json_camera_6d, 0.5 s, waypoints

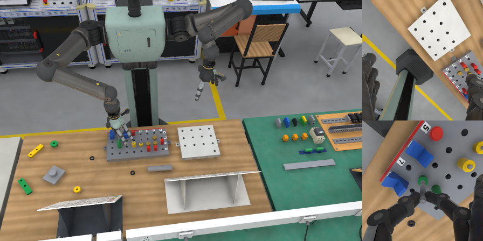R -348 69 1580, -4 64 77, 79 49 -36, 3, tips 0 -11 144, 23 85 143, 0 10 146, -23 79 145. L 125 -160 1476, -4 64 77, -59 61 -54, 126, tips 0 76 145, 23 -74 147, 0 -74 147, -23 -74 147. Base. Camera 1379, 4 -64 -77
{"right": {"position": [-0.348, 0.069, 1.580], "rotation": [0.612, -0.592, 0.524, 0.789, 0.495, -0.363], "gripper": 0.003, "thumb": [0.000, -0.011, 0.144], "index": [0.023, 0.085, 0.143], "middle": [0.000, 0.010, 0.146], "ring": [-0.023, 0.079, 0.145]}, "left": {"position": [0.125, -0.160, 1.476], "rotation": [0.810, 0.471, -0.351, -0.586, 0.608, -0.536], "gripper": 0.126, "thumb": [0.000, 0.076, 0.145], "index": [0.023, -0.074, 0.147], "middle": [0.000, -0.074, 0.147], "ring": [-0.023, -0.074, 0.147]}, "base": [0.000, 0.000, 0.000]}

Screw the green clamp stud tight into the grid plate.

{"right": {"position": [-0.349, 0.068, 1.580], "rotation": [0.929, -0.255, 0.268, 0.367, 0.725, -0.583], "gripper": 0.006, "thumb": [0.000, -0.013, 0.145], "index": [0.023, 0.084, 0.143], "middle": [0.000, 0.011, 0.146], "ring": [-0.023, 0.079, 0.145]}, "left": {"position": [0.125, -0.160, 1.476], "rotation": [0.810, 0.471, -0.351, -0.586, 0.608, -0.536], "gripper": 0.126, "thumb": [0.000, 0.076, 0.145], "index": [0.023, -0.074, 0.147], "middle": [0.000, -0.074, 0.147], "ring": [-0.023, -0.074, 0.147]}, "base": [0.000, 0.000, 0.000]}
